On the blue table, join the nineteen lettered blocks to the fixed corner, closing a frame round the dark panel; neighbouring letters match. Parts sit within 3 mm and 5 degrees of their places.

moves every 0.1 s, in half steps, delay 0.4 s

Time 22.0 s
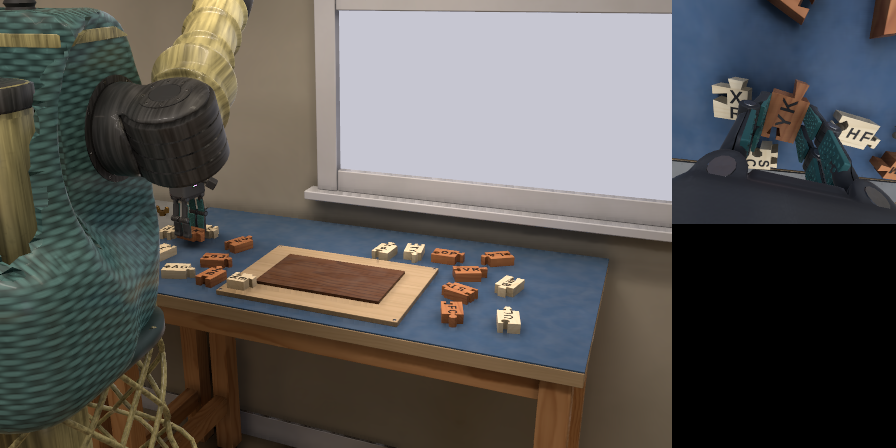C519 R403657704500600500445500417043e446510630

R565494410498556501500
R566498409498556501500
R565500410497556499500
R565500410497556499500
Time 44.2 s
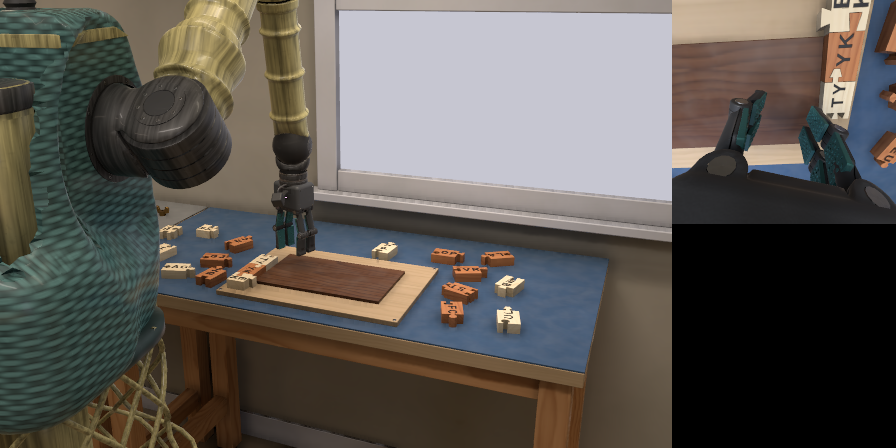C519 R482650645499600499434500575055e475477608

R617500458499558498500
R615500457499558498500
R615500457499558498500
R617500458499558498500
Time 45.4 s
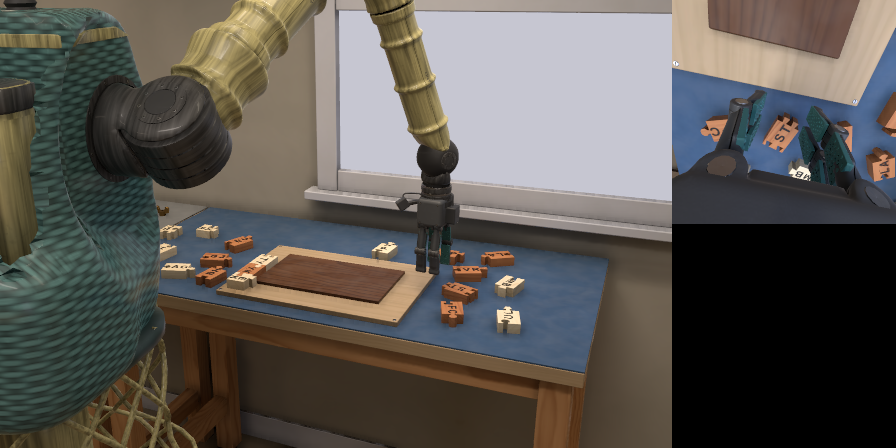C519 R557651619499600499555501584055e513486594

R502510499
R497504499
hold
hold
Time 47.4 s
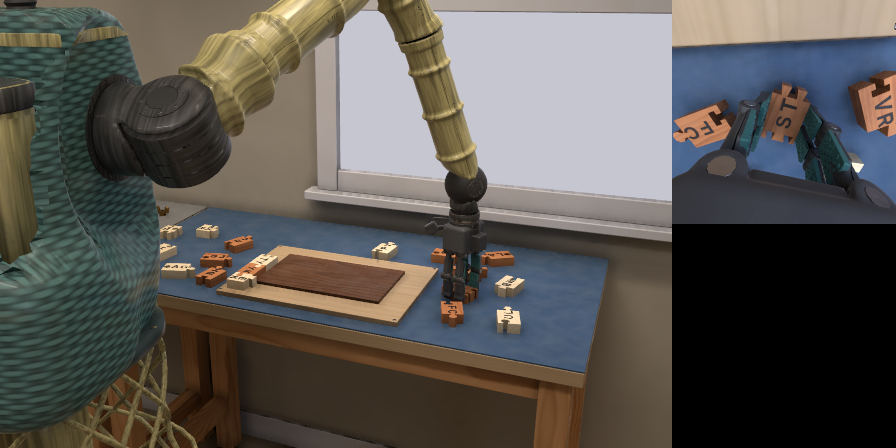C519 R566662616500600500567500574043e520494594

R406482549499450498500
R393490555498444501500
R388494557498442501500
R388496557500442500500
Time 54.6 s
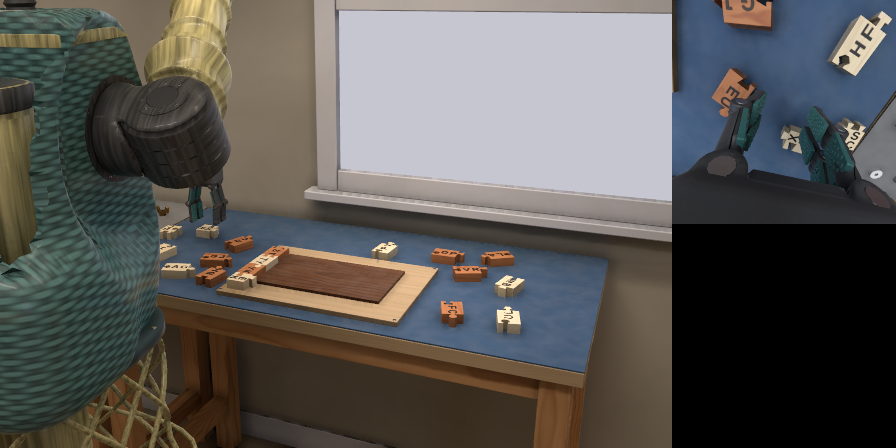C519 R411650704500600499407501536055e441506629

R450528536e490572518
R469532523e492556512
R483530512
R493520503
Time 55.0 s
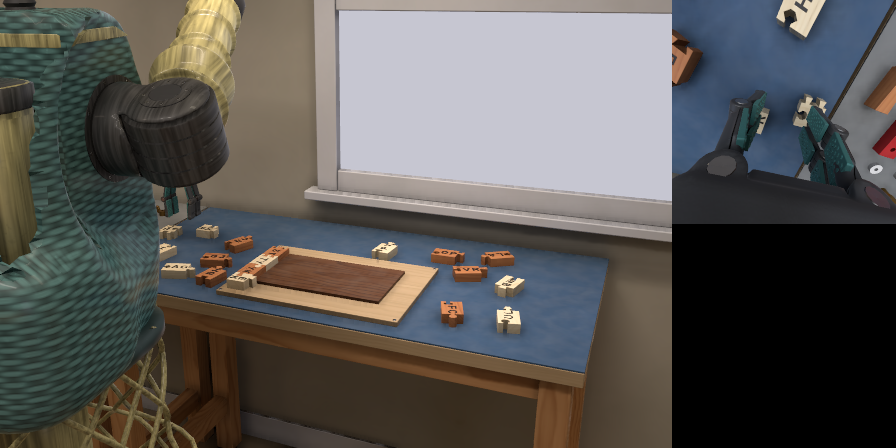C519 R393652717501600499406501535055e440524634

R497508499
R500502500
R500500500500498500500
R500500500
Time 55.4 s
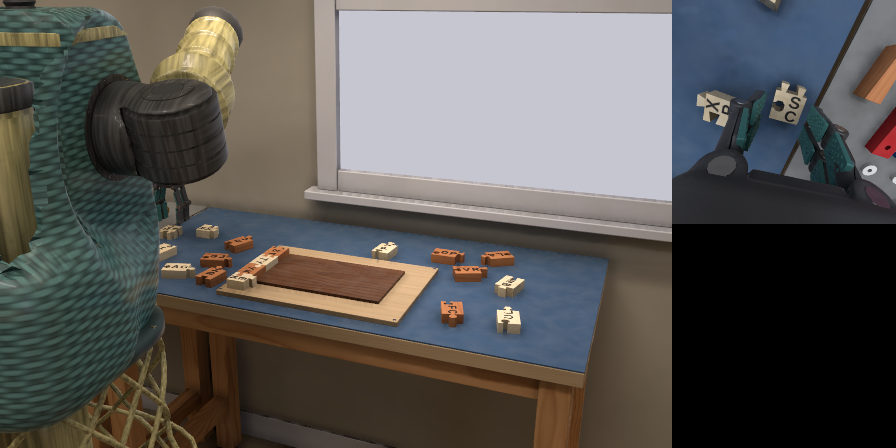C519 R387658722500600499406501535055e438533636

hold
hold
R499506498
R497514499
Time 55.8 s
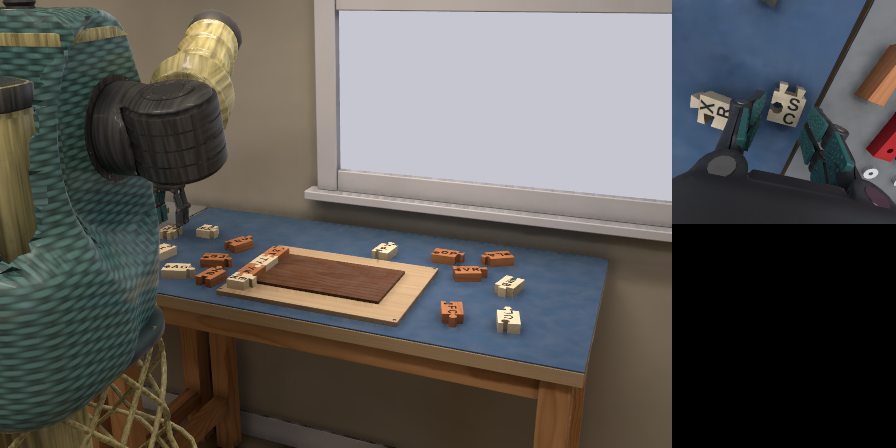C519 R386659722500600499406501534055e438533636

R498522501e508524503
R500526500e517530503
R502520499e513520501
R502508499e505510502
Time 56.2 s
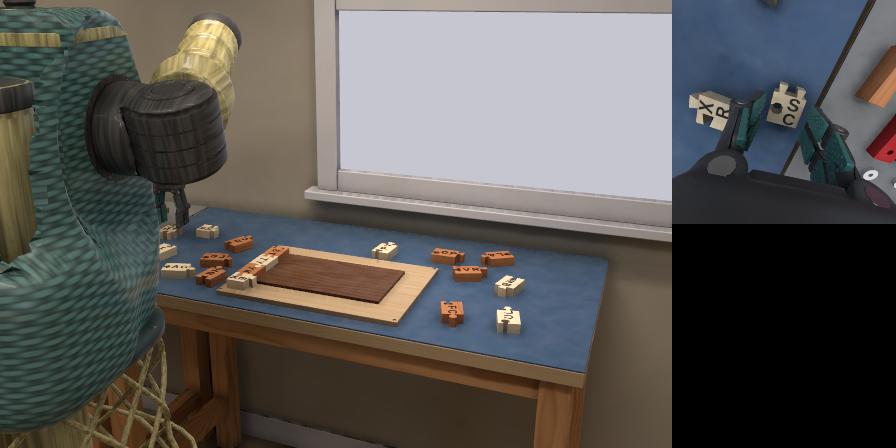C519 R386660722500600499406501534055e438534636

hold
R497500499
hold
R500500500500500500460
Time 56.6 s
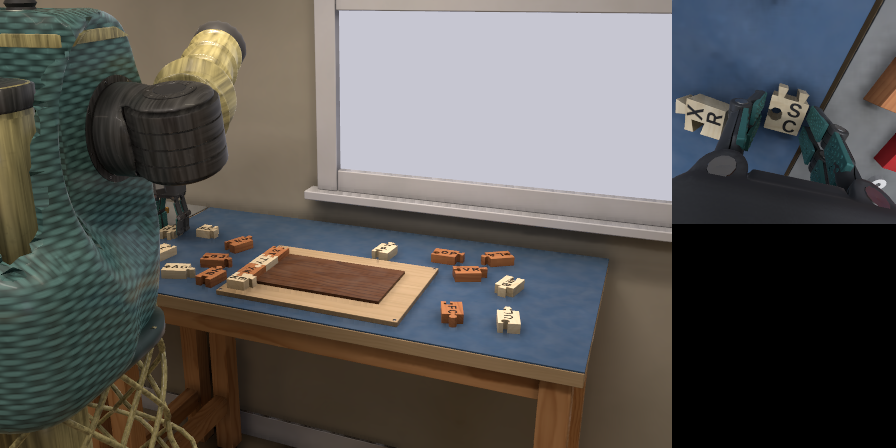C519 R386664722500600499406500534055e440539637

R500500500500500500460
R500500500500500500460
R500500500500500500490
R500490500500500500490
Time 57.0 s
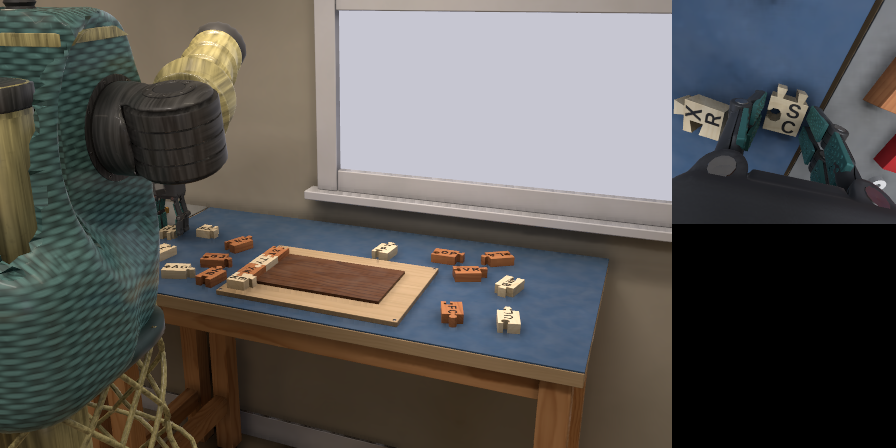C519 R386664722500600499406501534050e440539637

R500474500500500500490
R505458496
R516452491
R534452483
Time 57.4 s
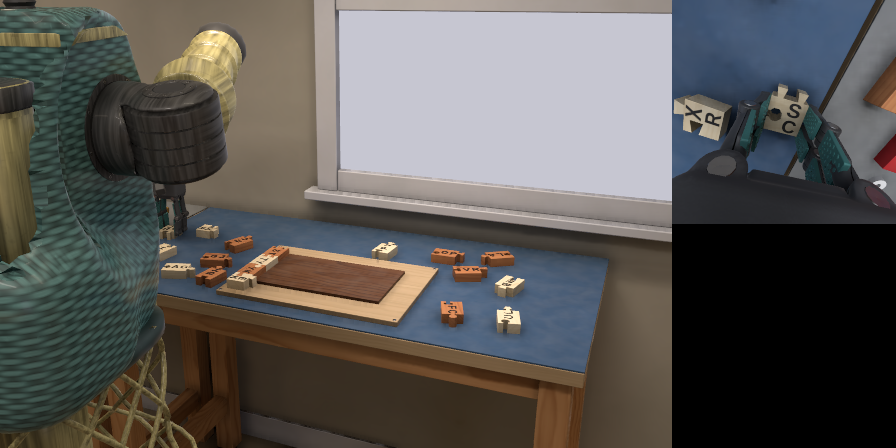C519 R386664722500600499406501534043e440539637

R555464471e553444487
R575476462500502500500e570446484
R589486454
R596492450498502501500
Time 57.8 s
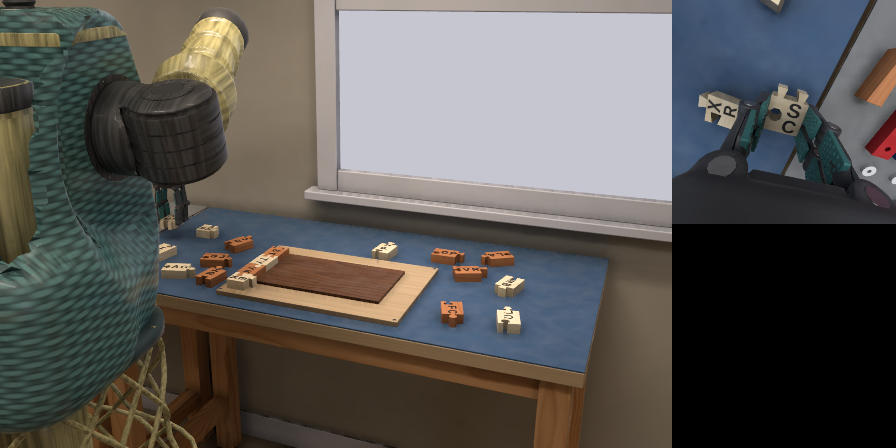C519 R390654720501600500406501534043e444529636

R598496449498502501500
R598500449498504501500e574462475
R596500450e574470475
R598500449e571470473
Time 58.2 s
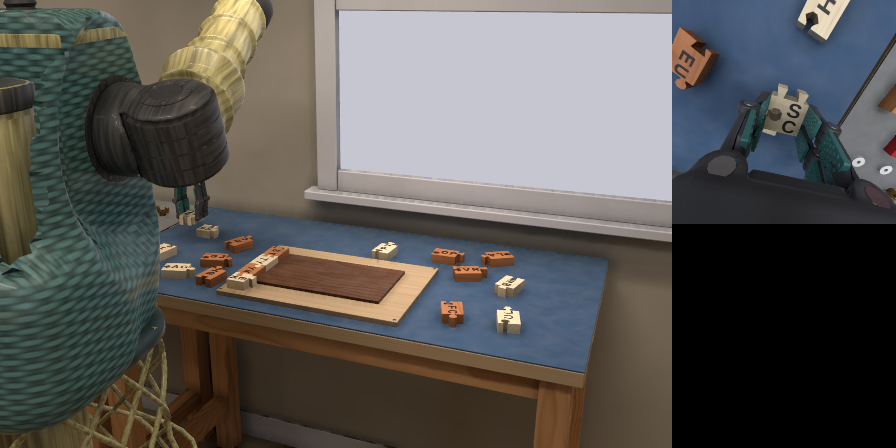C519 R408651711500600500406500535043e459517631

R598500449499502498500e568470470
R595500448
R596498450498502501500
R594500451498502501500
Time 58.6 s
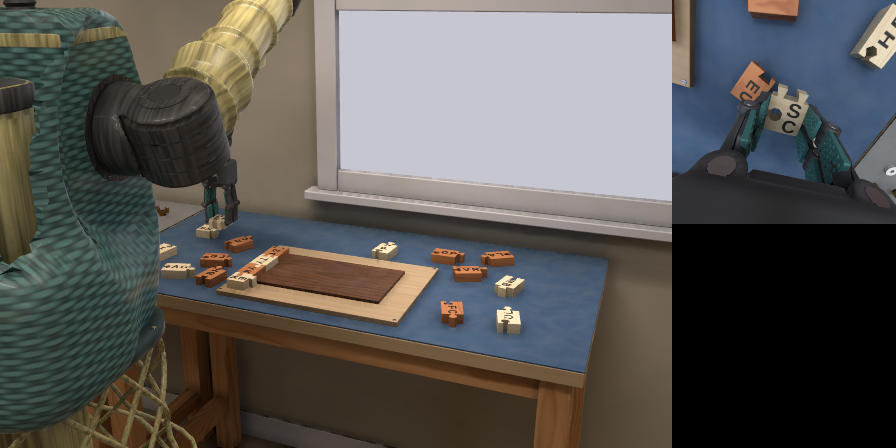C519 R430651700500600500407500536043e475508626

R589502454e561482466
R580506458499502498500e555490471
R564508467
R547510477
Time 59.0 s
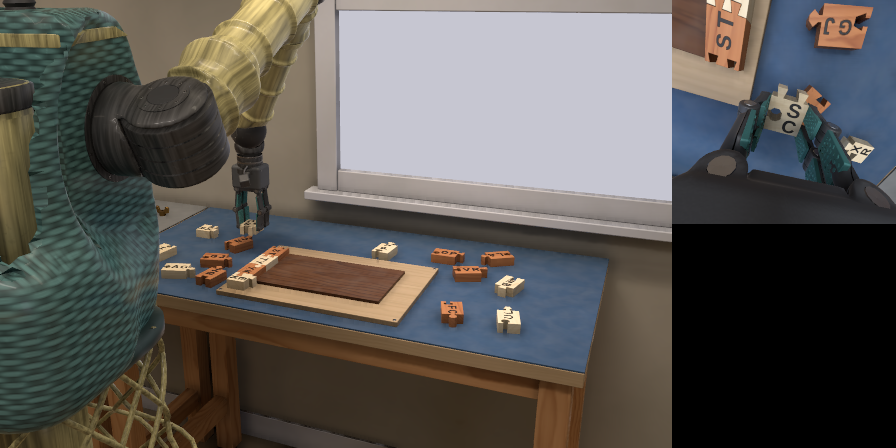C519 R451651689500600500407500538043e489503618

R528512485
R515510493500502500500
R505508498
hold
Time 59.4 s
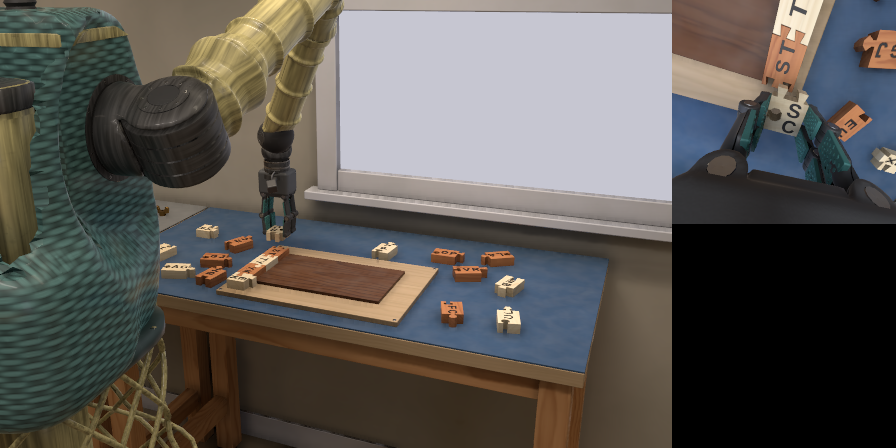C519 R465652682500600500408500539043e499501613

hold
hold
hold
hold
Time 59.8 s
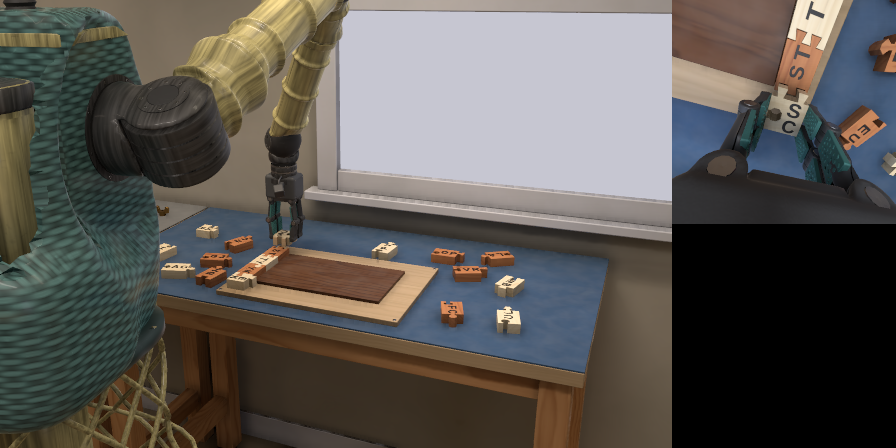C519 R467654681500600500408500539043e500502613

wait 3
R500502500
R500506500
R501508502
R501508502
R498506501
R497504499
R497504499
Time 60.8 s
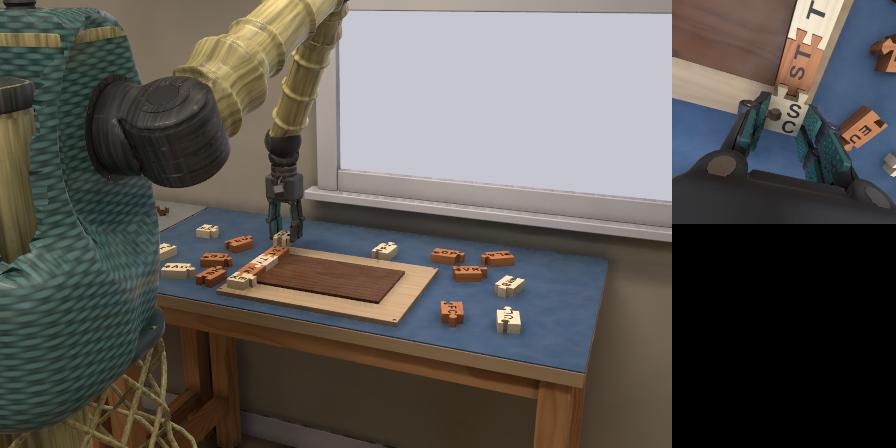C519 R467655681500600500408500539043e499503613

hold
R499508498
R499512498
R500500500
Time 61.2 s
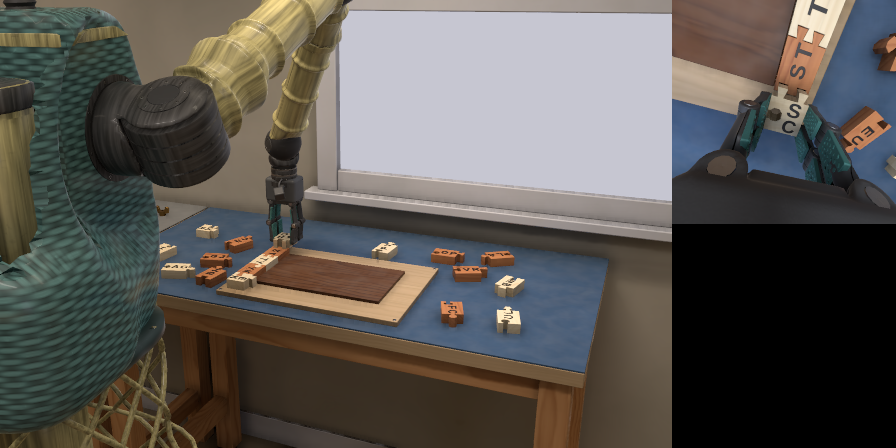C519 R467656681500600499408500539043e499503614

hold
hold
R497500499
hold
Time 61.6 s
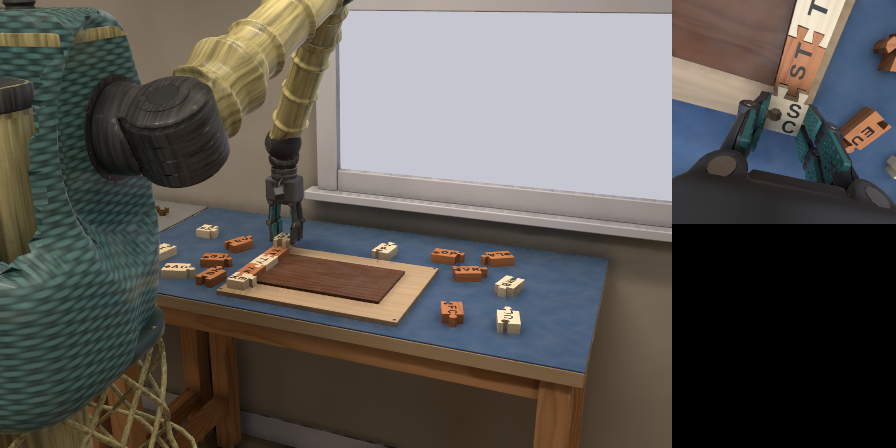C519 R467656681500600499408500539043e499503614

hold
hold
R499500498
hold
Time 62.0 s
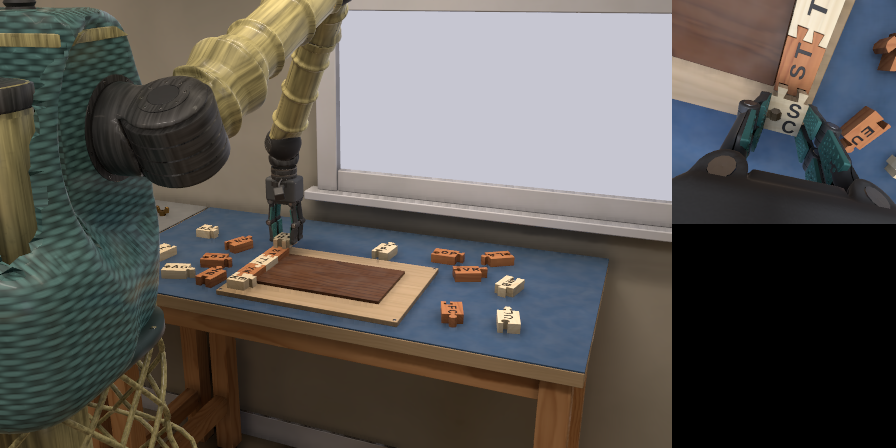C519 R467656681500600499408500539043e499503614

R500498500
R500498500499500498500
R500500500
R498502501
R498504501
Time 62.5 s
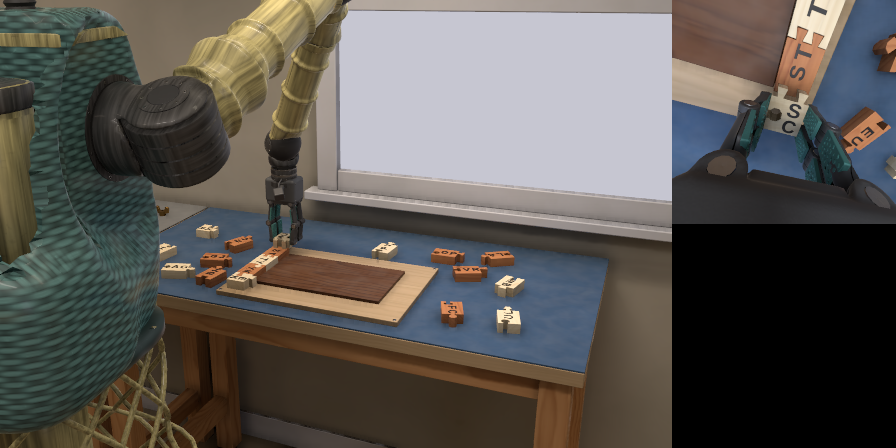C519 R467656681500600500408500539043e499503614

hold
R499504498
R499506498
R499510498
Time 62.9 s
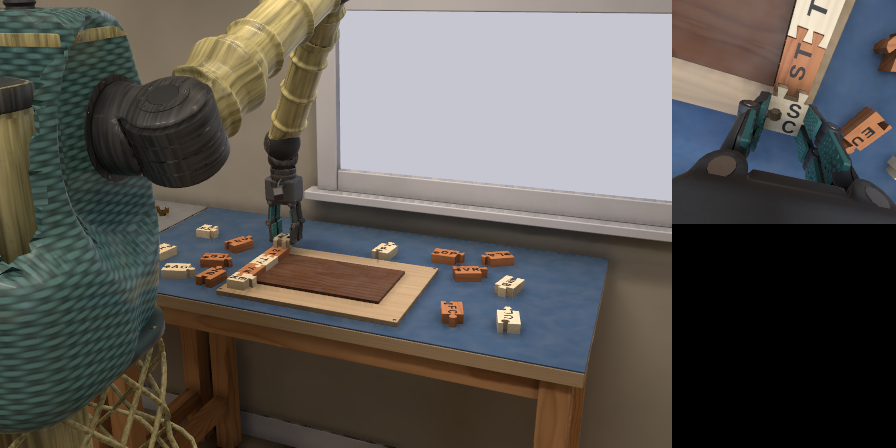C519 R467656681501600499408501539043e498503614

R500510500
R500510500
R500510500
R500510500
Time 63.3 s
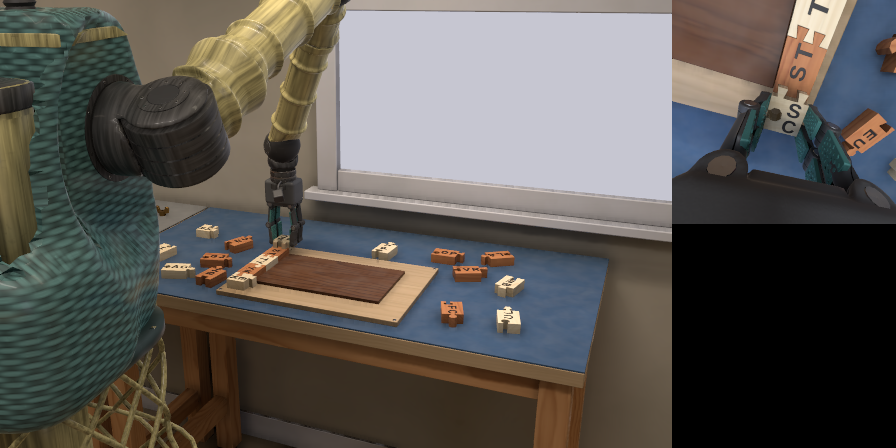C519 R467658681501600499408501539043e498504615

R500510500
hold
R499502498
hold
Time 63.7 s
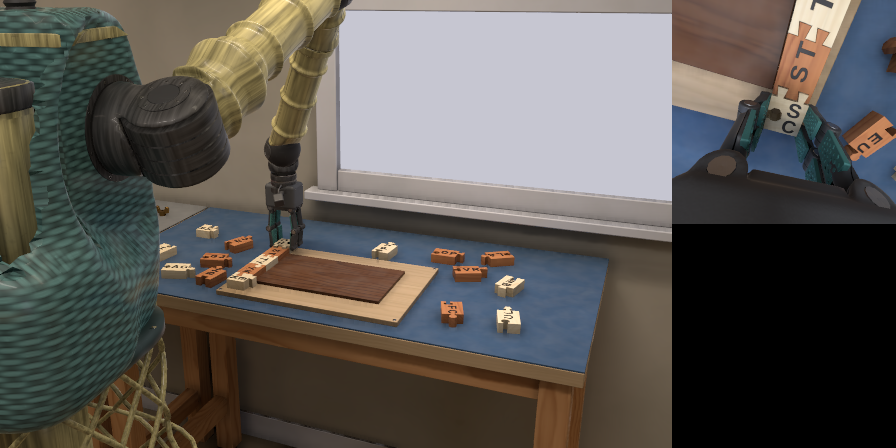C519 R467660681501600499408501539043e497506616

hold
R500502500500500500512
hold
hold
hold
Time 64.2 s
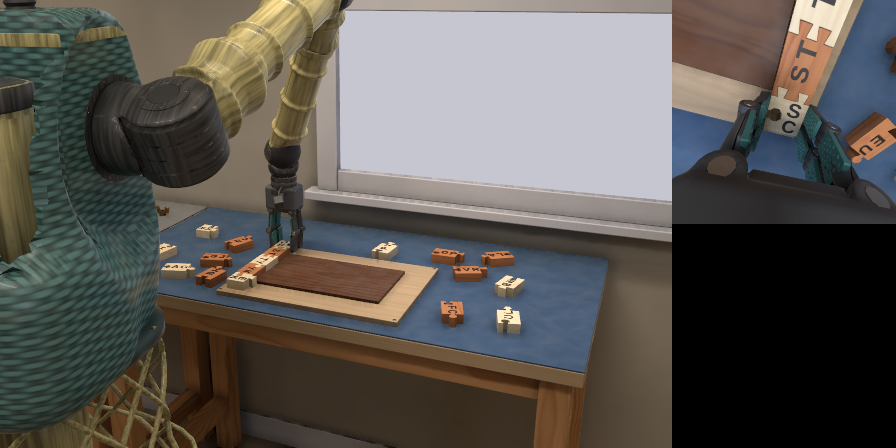C519 R467661681501600499408501539043e497506616

R498496501
R498484501
R501468497
R508458490e514468478
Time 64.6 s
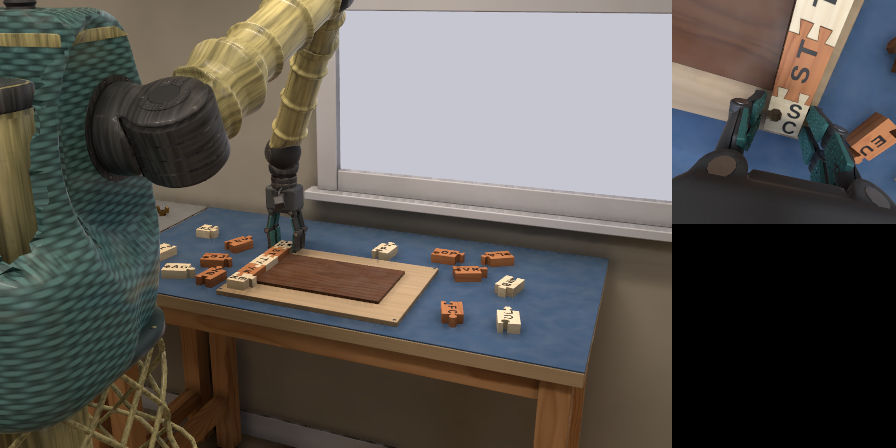C519 R467661681501600499408501539055e497506616

R519456478500498500500e525466469
R537464461500496500500e536466462
R556474444500494500500e547466453
R573484428500492500500e557468446
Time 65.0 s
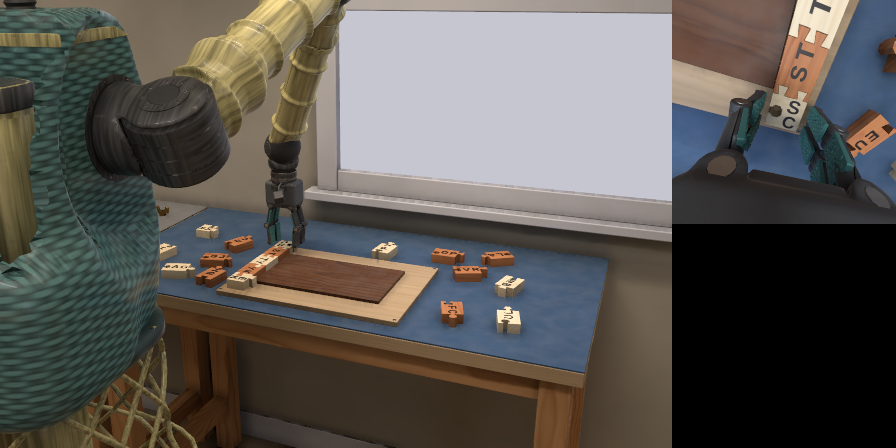C519 R468656680501600499408501539055e499502614

R583492417500492500500e563474441
R585496416498492501500
R584500414498492501500
R584502414500492500500e560484434
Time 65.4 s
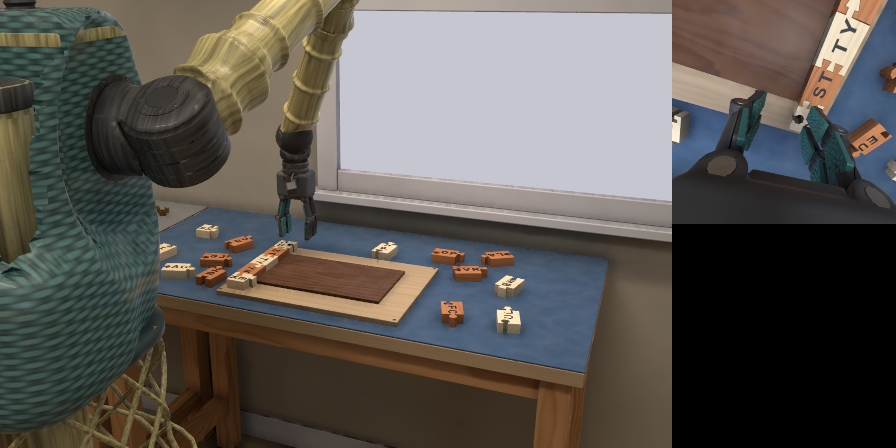C519 R480650669501600500406501535055e508494604

R584500414500492500500e559490432
R584500414497492499500e559490427
R583500417497492499500e559492425
R585500416499492498500e559496421
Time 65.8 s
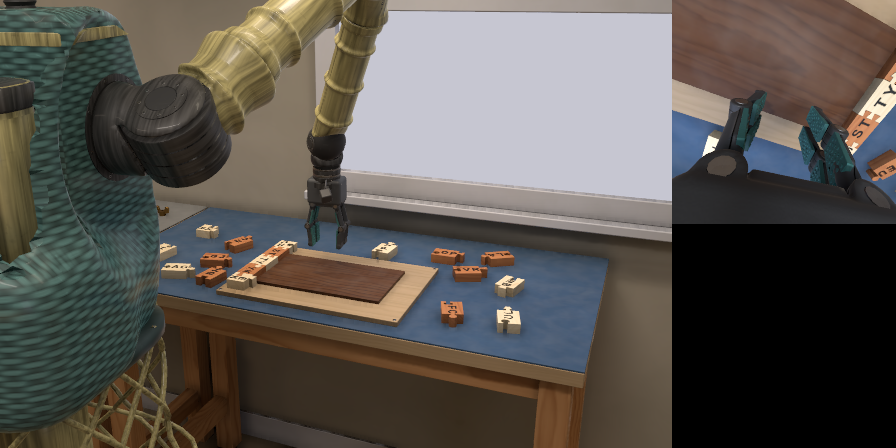C519 R499649650500600500404500530055e522490589

R585500416500492500500e556496416
R584500414498492501500e553500413
R584500414497492499500e551502409
R585500416499492498500e548504406
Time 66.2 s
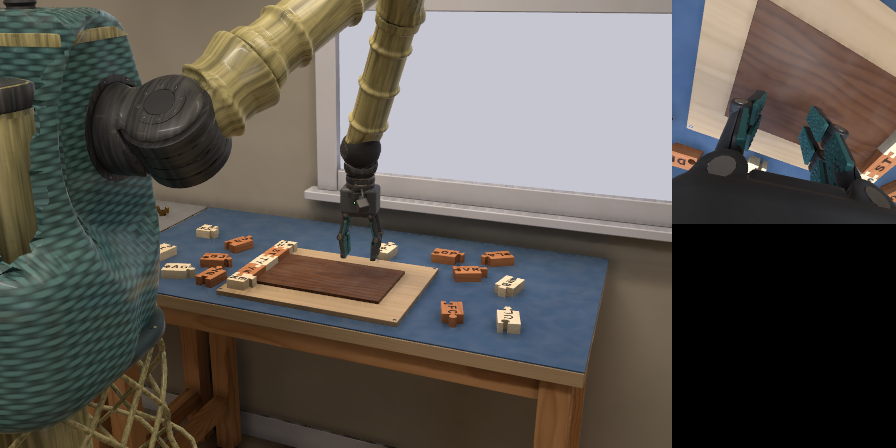C519 R517649632500600500403500524055e535488572

R585502416499490498500e544508403
R580506420499492498500e540514408
R576510424499492498500
R564518436497494499500
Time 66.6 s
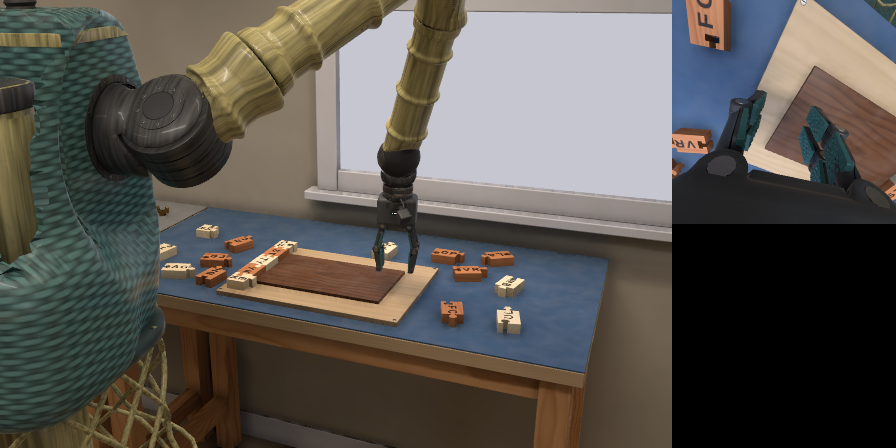C519 R536649613500600500402500518055e547489551

R550526451497496499500
R534532469499496498500e517524484
R520530482e514522496
R507522492
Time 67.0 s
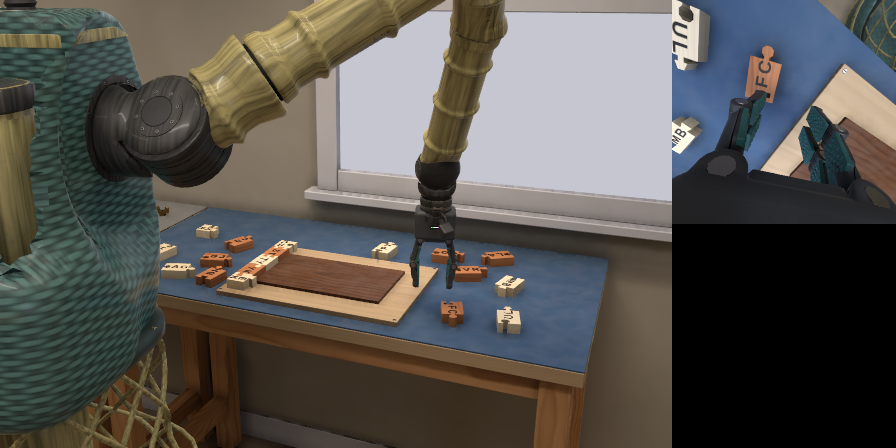C519 R553652597500600500401500512055e555492533

R501510497
R498502501
hold
hold
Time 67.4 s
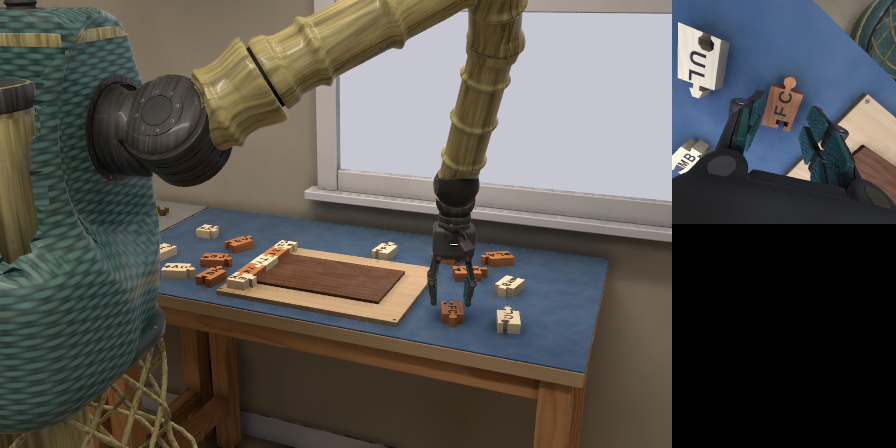C519 R558658592500600500400500510055e558497531

hold
R501504502
R503510501
R504520498
R502524499
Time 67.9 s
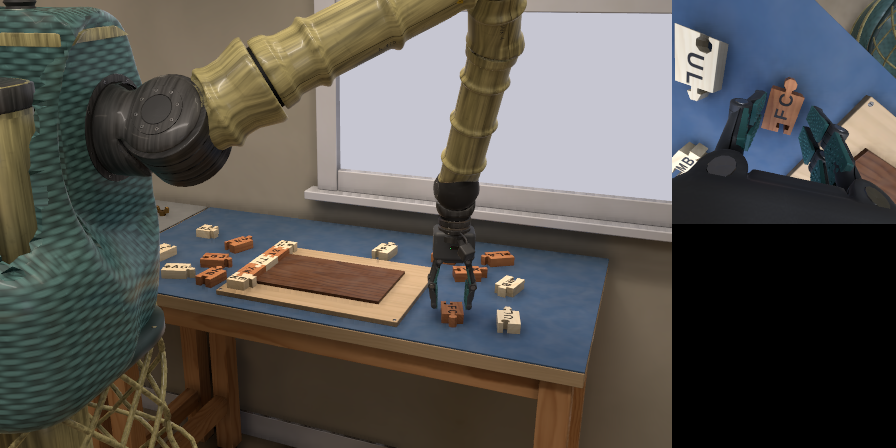C519 R558659592500600500400500510055e558497531

R500516500
R498506501499500498460
R498500501499500498460
R498498501500500500460
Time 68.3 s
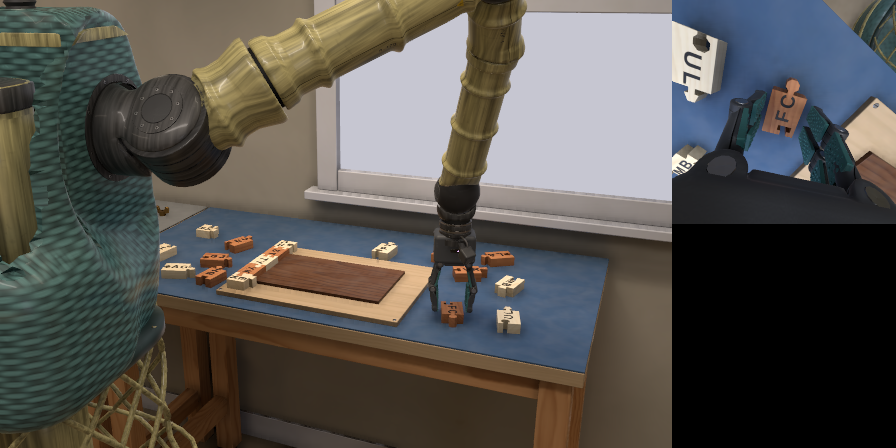C519 R559662592500600499400500510055e559500534

R497500499502500499490
R499498498502500499490
R498484501500500500490
R497466503500502500500e497484475
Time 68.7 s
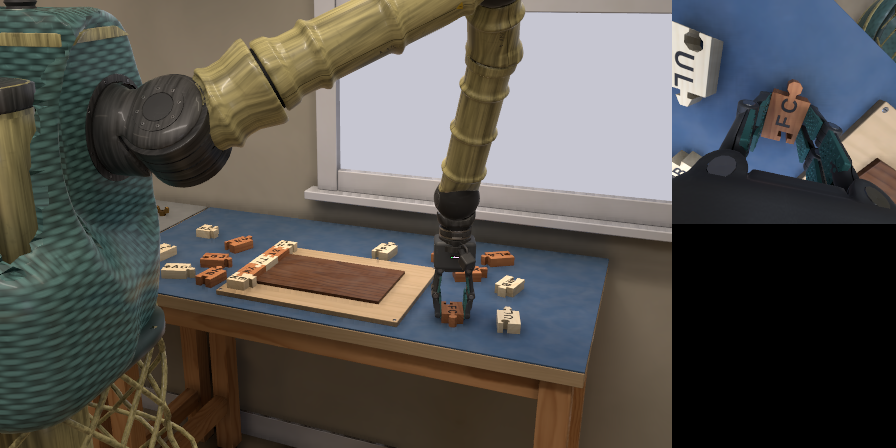C519 R559663592501600499400501510043e559500535

R491454509500506500500
R480450518500514500500
R459458540498526501500
R440468562498538501500e463468569
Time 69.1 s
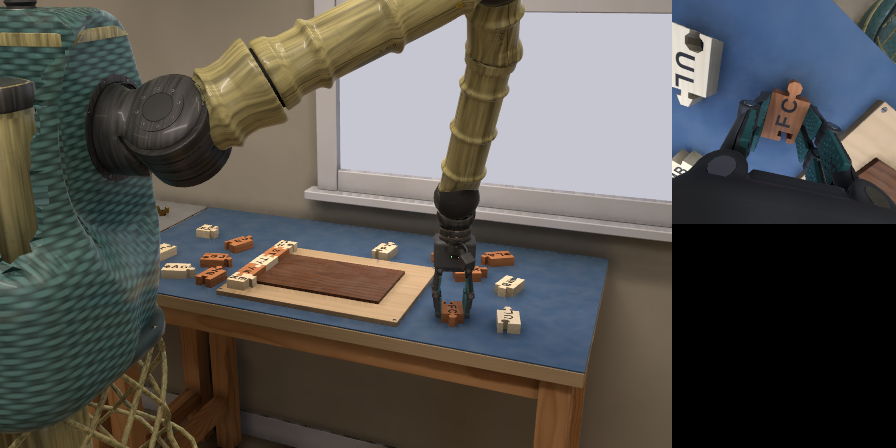C519 R559661593501600500401501510043e558498533

R427482577498548501500e452472598
R420488584500554500500e440474615
R417494588500556500500e432478618
R415496589501558502500e428484613
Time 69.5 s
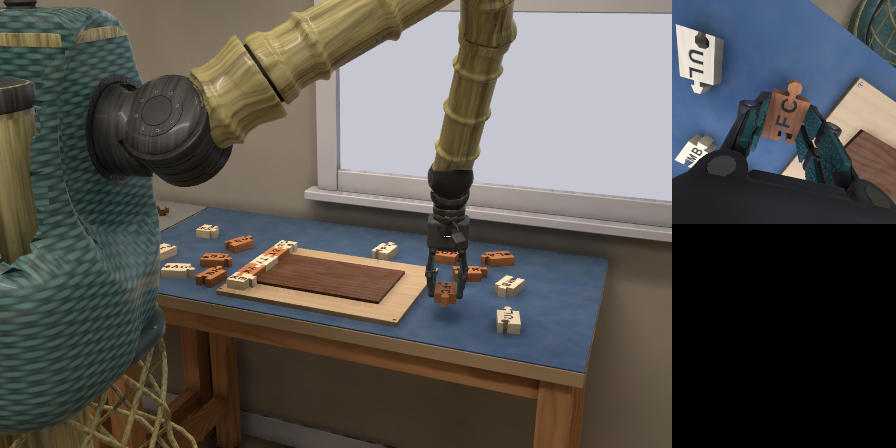C519 R552652599501600500403501525043e552490540

R413496589503558501500e423488607
R415498589502558499500e420492600
R415498589500558500500e417496594
R417498588501556502500
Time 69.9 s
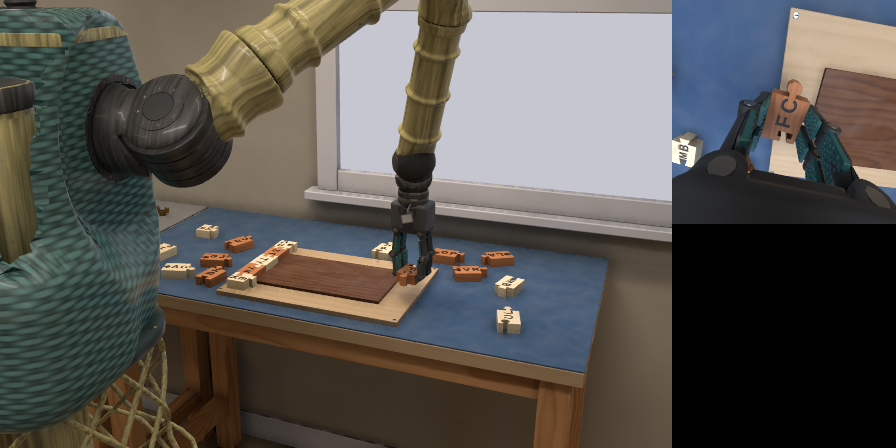C519 R535650617501600499421502561043e537485566

R416496590503556501500
R417498588502556499500
R416498590500558500500e415508569
R416498590501558502500e420512560
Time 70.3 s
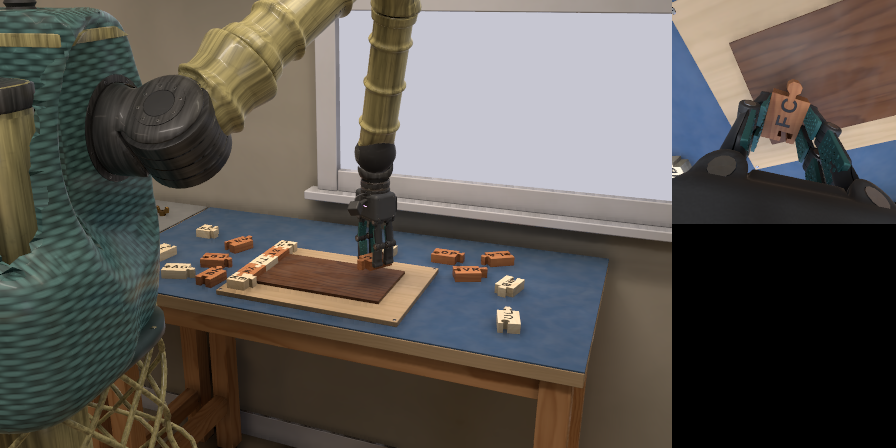C519 R516650636501600498455502589043e518484587

R420500584503554501500e420514556
R426502579502550499500
R437506565502542499500
R451510553503534501500
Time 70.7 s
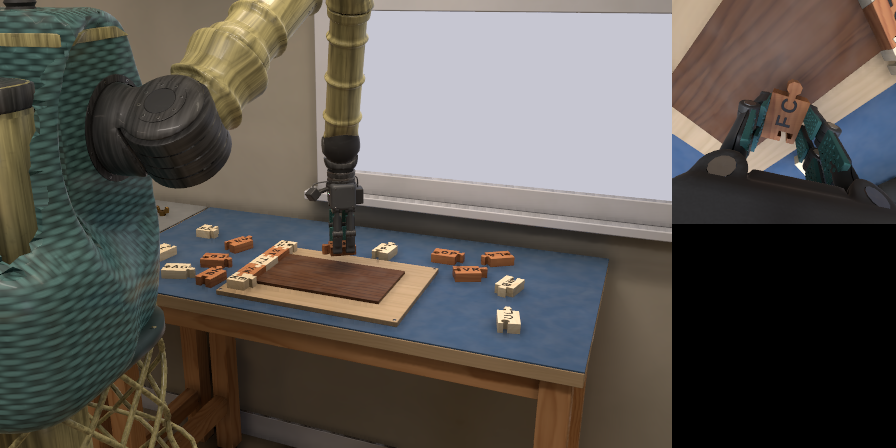C519 R498650655501600498496502600043e499485603

R469512534503522501500
R482512519500512500500
R493508508500506500500
R498504501
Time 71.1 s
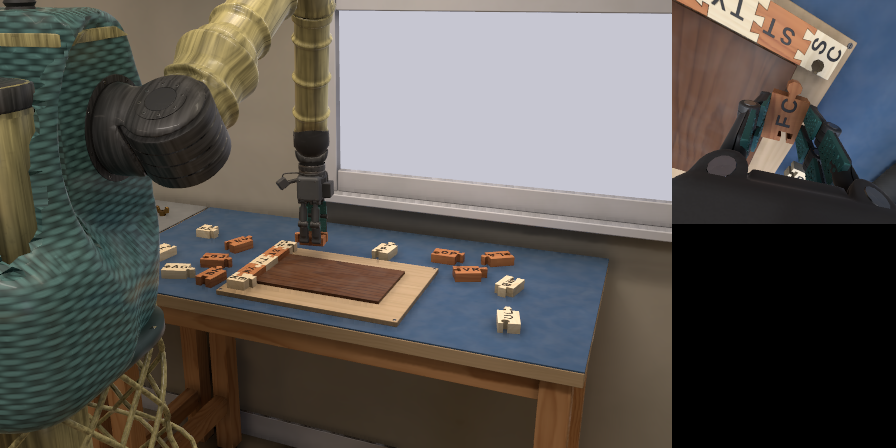C519 R482651671501600499531501595043e483489613

R502502499
hold
hold
hold
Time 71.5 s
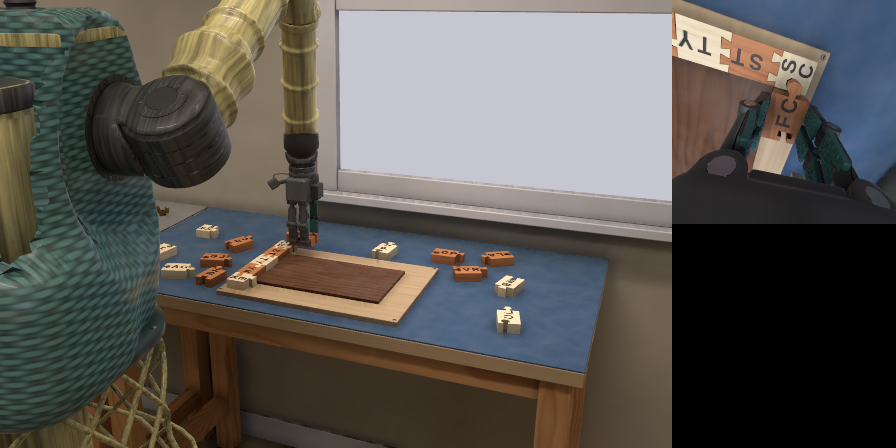C519 R479654675500600499540501592043e480491616

hold
hold
hold
R499502498
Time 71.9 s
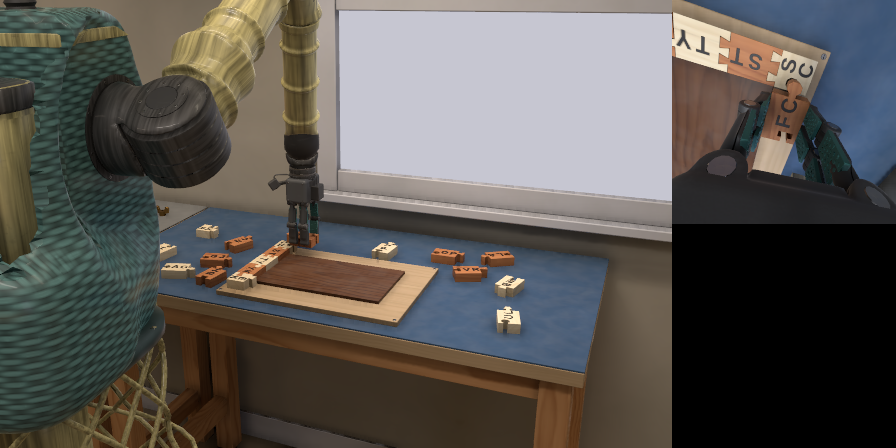C519 R479654675500600499539501592043e480491616

R499506498
R499510498
R499510498
R499506498
R500504500
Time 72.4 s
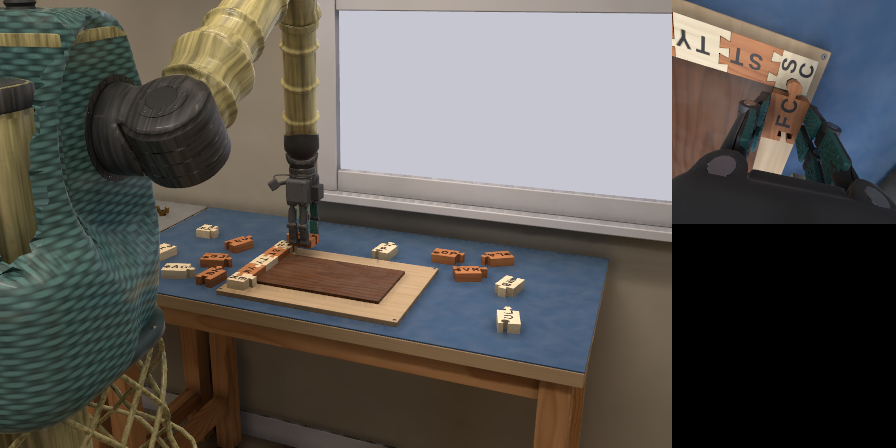C519 R479655675500600499539501592043e480492616

R501502502
R500504500
R498504501
R498506501
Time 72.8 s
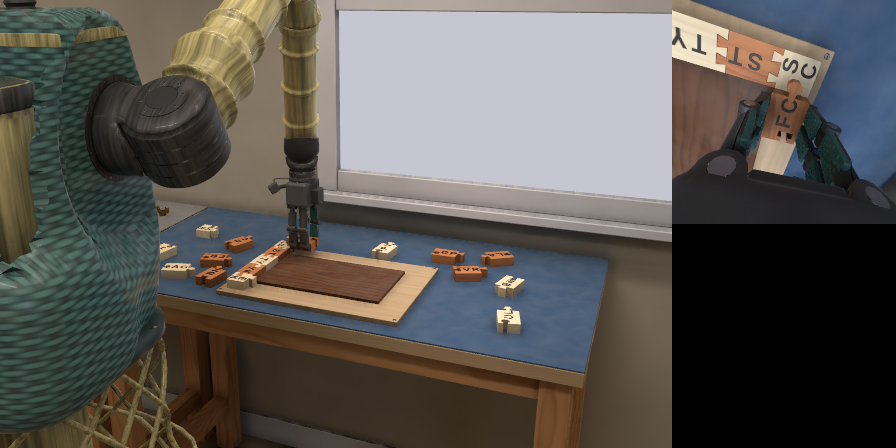C519 R479656675500600499539501592043e480493617

R500508500
R500510500
R500510500
R500510500
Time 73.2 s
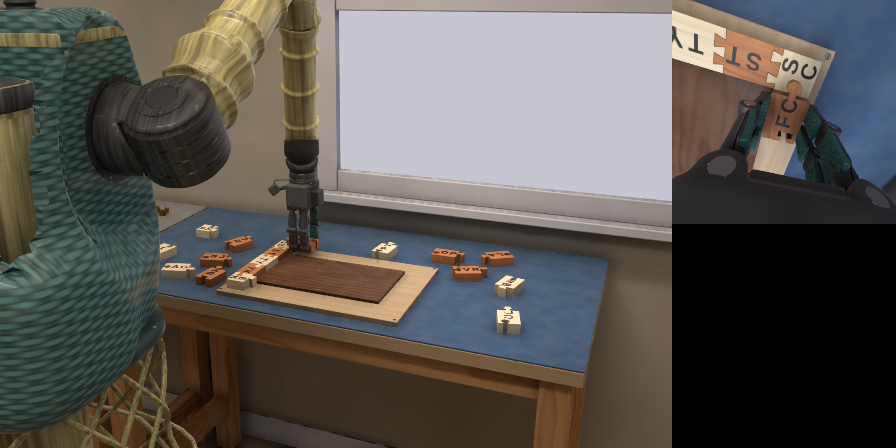C519 R479658675500600499539501592043e480494617

R500512500e506510504
R500510500e506510504
R500506500e503504501
hold
